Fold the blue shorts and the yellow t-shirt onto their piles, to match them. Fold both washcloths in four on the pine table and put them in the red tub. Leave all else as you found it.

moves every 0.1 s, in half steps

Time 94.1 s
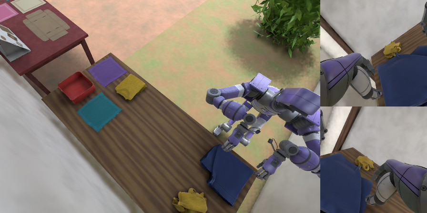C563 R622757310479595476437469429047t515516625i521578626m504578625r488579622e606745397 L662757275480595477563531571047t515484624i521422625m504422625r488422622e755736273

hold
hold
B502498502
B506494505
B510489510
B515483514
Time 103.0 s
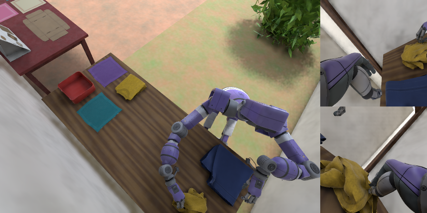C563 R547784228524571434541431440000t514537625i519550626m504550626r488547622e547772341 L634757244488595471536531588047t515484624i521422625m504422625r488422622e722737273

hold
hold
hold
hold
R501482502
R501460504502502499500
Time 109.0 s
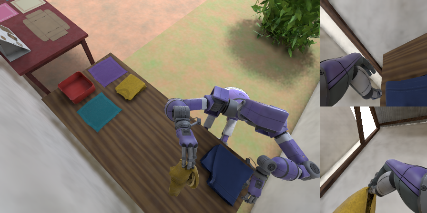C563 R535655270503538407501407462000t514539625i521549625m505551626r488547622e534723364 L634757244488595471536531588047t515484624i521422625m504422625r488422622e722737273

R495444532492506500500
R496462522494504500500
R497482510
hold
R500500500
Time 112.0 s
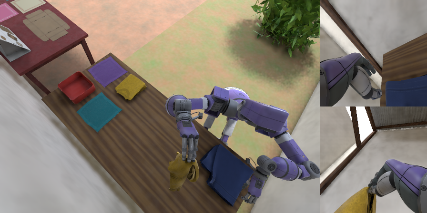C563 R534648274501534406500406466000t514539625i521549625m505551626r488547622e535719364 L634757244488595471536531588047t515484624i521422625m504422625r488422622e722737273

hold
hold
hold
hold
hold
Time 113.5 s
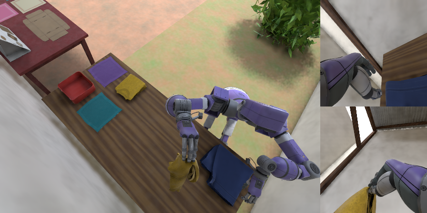C563 R534648274501534406500406466000t514539625i521549625m505551626r488547622e535719364 L634757244488595471536531588047t515484624i521422625m504422625r488422622e722737273

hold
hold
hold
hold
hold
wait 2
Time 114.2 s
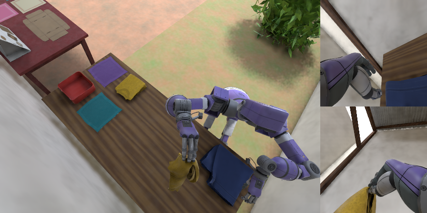C563 R534648274501534406500406466000t514539625i521549625m505551626r488547622e535719364 L634757244488595471536531588047t515484624i521422625m504422625r488422622e722737273

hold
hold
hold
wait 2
B499498499
B498495496
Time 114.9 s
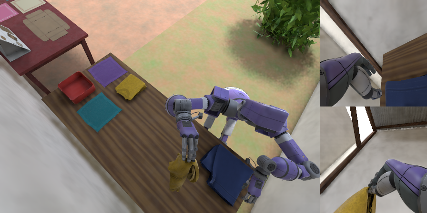C563 R534648275500534406500406466000t514539625i521549625m505551626r488547622e534719364 L633757245488595472536531588047t515484624i521422625m504422625r488422622e722737273

B496490493
B494486490
B493482487
B491478485
B490475483
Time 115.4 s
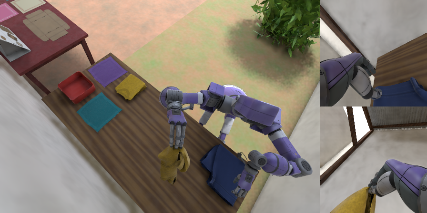C563 R522648288496534406499406466000t514539625i521549625m505551626r488547622e527719376 L620757253487595472540531586047t515484624i521422625m504422625r488422622e711737277

B488472480
B487469478
B486467477
B485465476
B485464474
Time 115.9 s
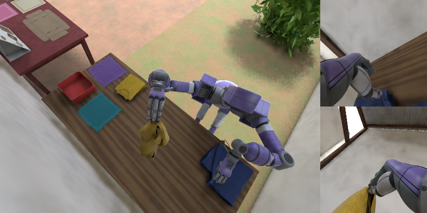C563 R500648314488534407496406466000t514539625i521549625m505551626r488547622e514719400 L595757271485595473547531582047t515484624i521422625m504422625r488422622e689737287

B485463473
B484462473
B484463474
B485464475
B485464475
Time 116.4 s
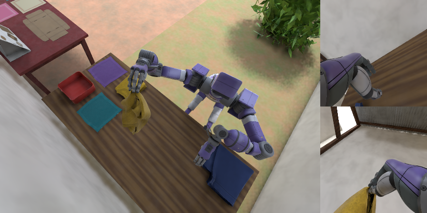C563 R479648347479534409492406467000t514539625i521549625m505551626r488547622e501719431 L568757294482595475555531577047t515484624i521422625m504422625r488422622e663737300

B485465475
B486468477
B488471479
B489472480
B490475483
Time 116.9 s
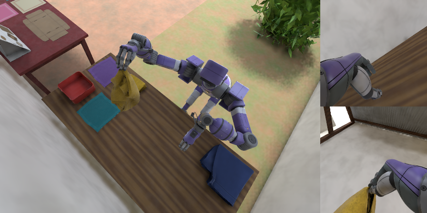C563 R463648375471534411490406467000t514539625i521549625m505551626r488547622e492719458 L548757315480595477562531572047t515484624i521422625m504422625r488422622e643737314

B491479485
B493483488
R503498497 B495487491
B496491494
B498495496
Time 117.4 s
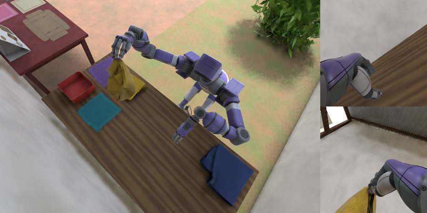C563 R457648389468534412488406468000t514539625i522549625m505551626r488547622e488719471 L540757326479595477564531570047t515484624i521422625m504422625r488422622e633737321

hold
hold
hold
hold
hold
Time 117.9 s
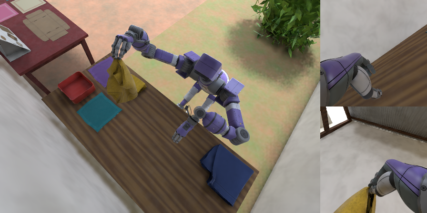C563 R457648389468534412488406468000t514539625i522549625m505551626r488547622e488719472 L539757326479595477564531570047t515484624i521422625m504422625r488422622e632737322

hold
hold
hold
hold
hold
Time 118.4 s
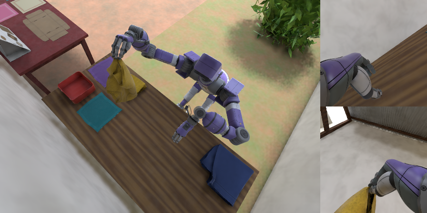C563 R457648389468534412488406468000t514539625i522549625m505551626r488547622e488719472 L539757326479595477564531570047t515484624i521422625m504422625r488422622e632737322

hold
hold
hold
hold
hold
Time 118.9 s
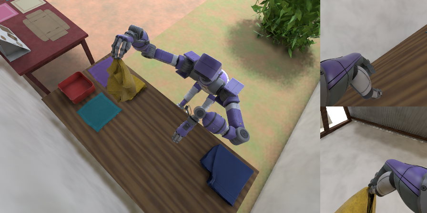C563 R457648389468534412488406468000t514539625i522549625m505551626r488547622e488719472 L539757326479595477564531570047t515484624i521422625m504422625r488422622e632737322

hold
R508502479500498500500 L512496495500502500500
R517504457502496501500 L524490490
R526508435502494499500 L536484485501504498500
R531510424502494499500 L542482483502506499500
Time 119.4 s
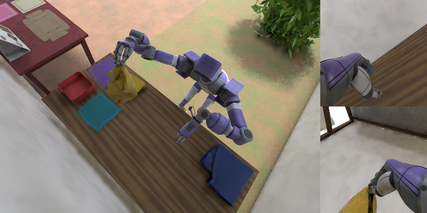C563 R461650378471536411489407466000t514539625i522549625m505551626r488547622e488719467 L545754323479595478566530568047t515484624i521422625m504422625r488422622e638736322

R534514420502494499500 L546482480502508499500
R535518418502492499500 L546482480502508499500
R535520418502492501500e504496457 L543484481501506498500
R534522420502492501500e506496460 L541486483501506496500
R535524423502492499500 L539486482502506499500
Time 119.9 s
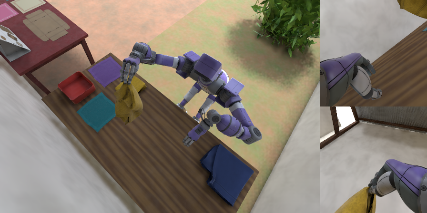C563 R470655356478538410491408463000t514539625i522549625m505551626r488547622e489717455 L557750319479596481571528564047t515484624i521422625m504422625r488422622e652736324

R535526425502492499500 L535486481502506499500
R535528425502492499500 L533490481502506499500
R534530427502492499500 L531492480501506498500
R536530429502492501500 L527496479501508498500
R537530432504494501500 L525498480501508498500
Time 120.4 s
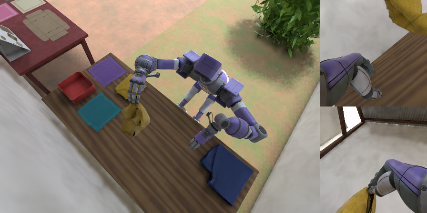C563 R481663336485541410494409460000t514539625i521549625m505551626r488547622e492719442 L565748313479596483576526560047t515484624i521422625m504422625r488422622e662737327

R534532433506494500500e515498463 L522500482501508498500
R536536434507492498500 L522500482500508500500
R536540435507492498500 L520500481502510501500
R536546435506492500500 L520500481502510501500
R535550437506492500500 L518500482500508500500
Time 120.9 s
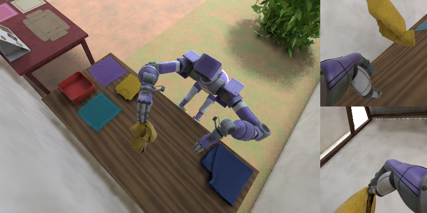C563 R491674318492547412496412453000t514539625i521549625m505551626r488547622e496720430 L571748308478597486581526553047t515484624i521422625m504422625r488422622e669739330

R535554437509494498500 L517500484498508499500
R536554442509494498500 L517500486500510500500
R535556444506492500500 L517500486500510500500
R528544454504494499500 L512500489500508500500
R520532468504496499500 L506500493
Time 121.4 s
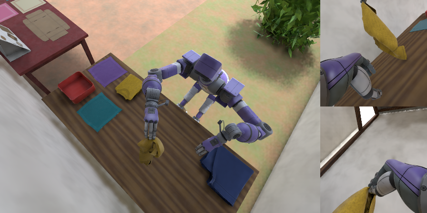C563 R500688304497552415498415448000t514539625i522549625m505551626r488547622e501725420 L575748305478597487585526546047t515484624i521422625m504422625r488422622e673739332

R510514486 L502500499500502500500
hold
hold
hold
R500500500
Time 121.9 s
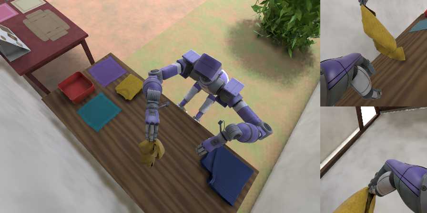C563 R501689303498553415499415447000t514539625i522549625m505551626r488547622e502725418 L575748305477597487585526546047t515484624i521422625m504422625r488422622e674739333

hold
hold
hold
hold
hold
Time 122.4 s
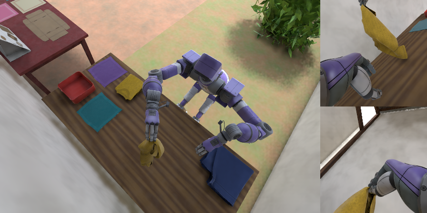C563 R501689303498553415499415447000t514539625i522549625m505551626r488547622e502725418 L575748305477597487585526546047t515484624i521422625m504422625r488422622e674739333

hold
hold
hold
hold
hold
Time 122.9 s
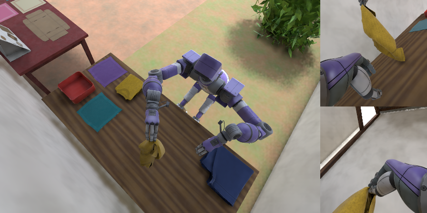C563 R501689303498553415498415447000t514539625i522549625m505551626r488547622e502725418 L575748305477597487585526546047t515484624i521422625m504422625r488422622e674739333

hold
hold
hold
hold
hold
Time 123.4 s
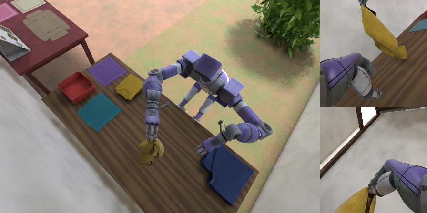C563 R501689303498553415499415447000t514539625i522549625m505551626r488547622e502725418 L575748305477597487585526546047t515484624i521422625m504422625r488422622e674739333

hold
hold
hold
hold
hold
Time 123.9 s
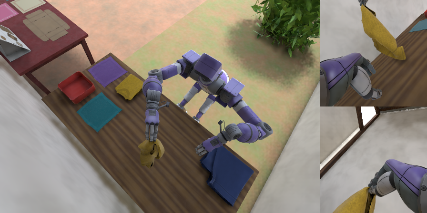C563 R501689303498553415499415447000t514539625i522549625m505551626r488547622e502725418 L575748305477597487585526546047t515484624i521422625m504422625r488422622e674739333

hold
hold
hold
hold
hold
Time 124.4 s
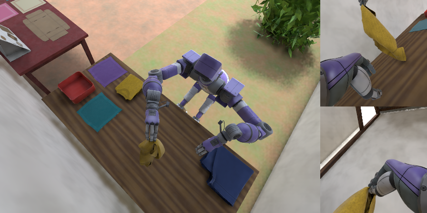C563 R501689303498553415499415447000t514539625i522549625m505551626r488547622e502725418 L575748305477597487585526546047t515484624i521422625m504422625r488422622e674739333

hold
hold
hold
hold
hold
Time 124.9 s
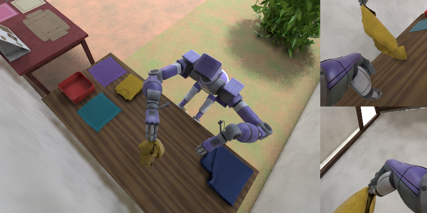C563 R501689303498553415499415447000t514539625i522549625m505551626r488547622e502725418 L575748305477597487585526546047t515484624i521422625m504422625r488422622e674739333

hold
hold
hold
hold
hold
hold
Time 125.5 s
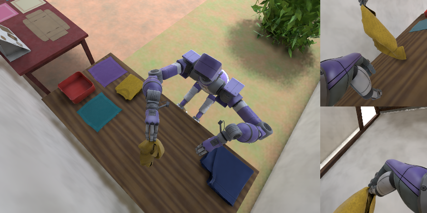C563 R501689303498553415499415447000t514539625i522549625m505551626r488547622e502725418 L575748305477597487585526546047t515484624i521422625m504422625r488422622e674739333

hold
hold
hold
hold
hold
R502504501502508501500e497494510
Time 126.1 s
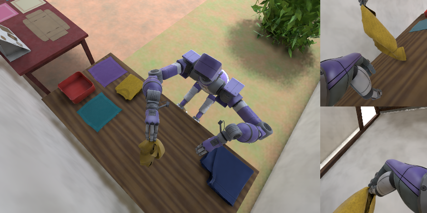C563 R501690303497553415498415447000t514539625i521549625m505551626r488547622e502725418 L575748305477597487585526546047t515484624i521422625m504422625r488422622e674739333

R501510502502516499500e495490511 Le503494503
R503514505502524499500
R502518507502530499500
R502524509502532499500
R501522511502532501500
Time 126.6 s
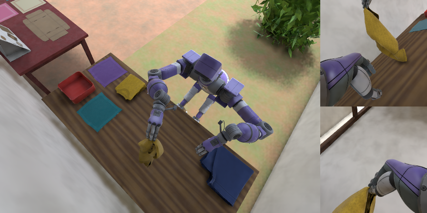C563 R500695305477555420484417447000t514539625i522549625m505551626r488547622e501726420 L575748305477597487585526546047t515484624i521422625m504422625r488422622e674738333

R502524513504534501500
R502524515504534499500
R501528517502534499500e507502490
R501532517502532499500
R501532519505524497500
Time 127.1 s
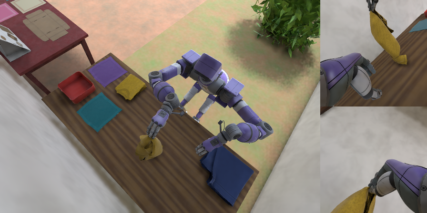C563 R500702310455557431468418453000t515539625i522549625m505551626r488547622e502729417 L575748305477597487585526546047t515484624i521422625m504422625r488422622e674738333

R500534523507516496500
R496536528510510495500
R496540534511504493500
R497542539511502493500
R498546543512502493500
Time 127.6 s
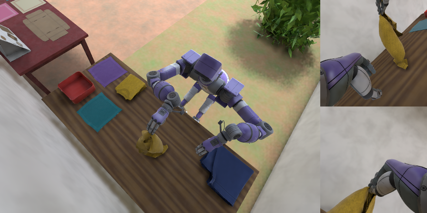C563 R499713319454565439461424448000t515539625i522549625m505551626r488547622e499733420 L575748305477597487585526546047t515484624i521422625m504422625r488422622e674738333

R498548548513500491500e475514536
R497550551511500491500e473516542
R497550553511502493500e475520541
R497550553511502493500e478522539
R498552556511502491500e480520540
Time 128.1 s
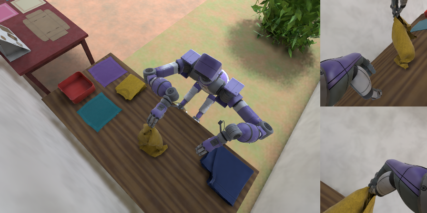C563 R499727334459574447455432442000t515539625i522549625m505551626r488547622e492738431 L575748305477597488585526546047t515484624i521422625m504422625r488422622e674738333

R498552556511502491500
R498552556511502493500
R496552555511502493500
R497550553511500491500
R497550551513498491500
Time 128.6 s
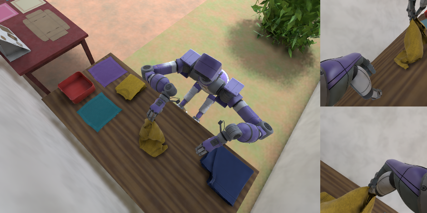C563 R498742349464581454450442436000t515540625i522549625m505551626r488547622e487745443 L575748305477597487585526546047t515484624i521422625m504422625r488422622e674738333

R498548549513496491500e487514552
R498546548515492492500e487508557
R497546547515490492500
R496546549515490492500
R498546549515490490500
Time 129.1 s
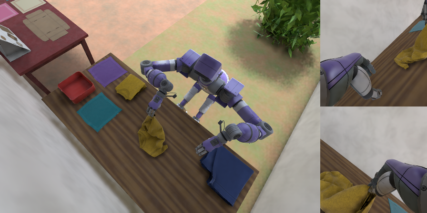C563 R498755362474589463452454425000t515540625i522550626m505551626r488547622e485749458 L575748305477597487585526546047t515484624i521422625m504422625r488422622e674739333

R498546549515490490500
R496548549515490492500
R496546549515490492500
R498546549515490492500
R498544548513490491500
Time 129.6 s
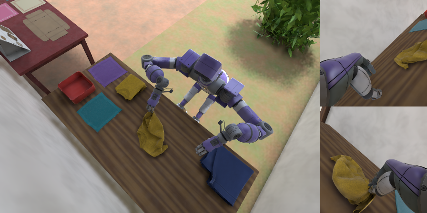C563 R497768376484595473456469416000t515540625i522550625m505551626r488547622e485751475 L575748305477597487585526546047t515484624i521422625m504422625r488422622e674739333

R497544547513490491500
R498548549515490492500
R498548549515490490500e515490556
R498544548515490492500
R497534539511494493500
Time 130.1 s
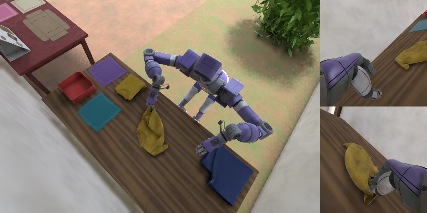C563 R497780390493599485463483409000t515540625i522550625m505551626r488547622e489750490 L575748305477597487585526546047t515484624i521422625m504422625r488422622e674738333

R498526527508496494500
R499512512
Rt505535482
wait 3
R501504502t505534483
R501510504t503522490i498490496m499497497r499507501
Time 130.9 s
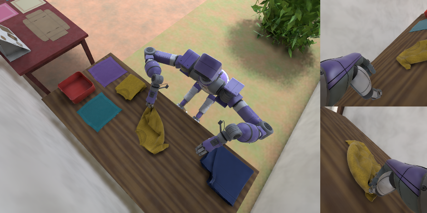C563 R497783392495599487463486408000t515540625i522550625m505551626r488547622e490750494 L575748305477597487585526546047t515484624i521422625m504422625r488422622e674738333

R501514504t501497498i500510500m498513499r499520502
R500514506500498500500t501479500i500524500m499519500r499529501
R500512508t501475500i500525499m500523500r500519499
R498510506m500515500r501508498
R498506506t500491500r501504498
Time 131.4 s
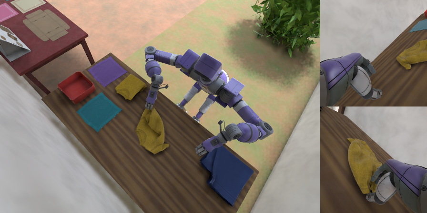C563 R497786394495599487464486408041t515519624i521575625m504574625r487573622e491750496 L575748305477597487585526546047t515484624i521422625m504422625r488422622e674738333

R498502506t500498500i500501500
R500500506t500501500
R498498506t500501500
R498496508
R496494507
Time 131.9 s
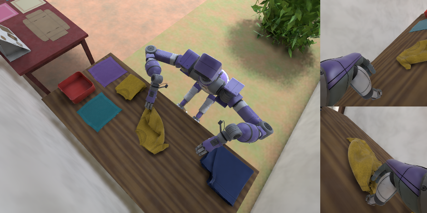C563 R497786396495599487464486408044t515517624i521576625m504576625r488576621e492749498 L575748305477597487585526546047t515484624i521422625m504422625r488422622e674738333

R496492507500502500500
R496488505500504500500
R498478508500508500500
R495470509500510500500
R495462509502510501500
